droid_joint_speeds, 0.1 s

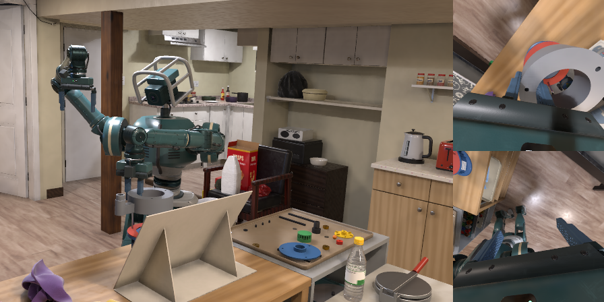R joints -1 134 42 97 -36 112 -144, 297 -292 467, 0 0 -100, 0 -100 0, 110. L joints 101 -2 -92 41 -81 97 -147, 584 8 211, 0 0 -100, 18 98 0, 29. Torso joints 406. Base. Camera 2036 377 652, -98 -5 -18, -6 100 5

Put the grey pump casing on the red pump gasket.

[0.00, 0.00, 0.00, 0.00, 0.00, 0.00, 0.00, 0.00, -0.04, 0.04, -0.01, 0.08, -0.01, -0.04, 0.03, 0.86, 0.000, 0.000, 0.000, 0.00]
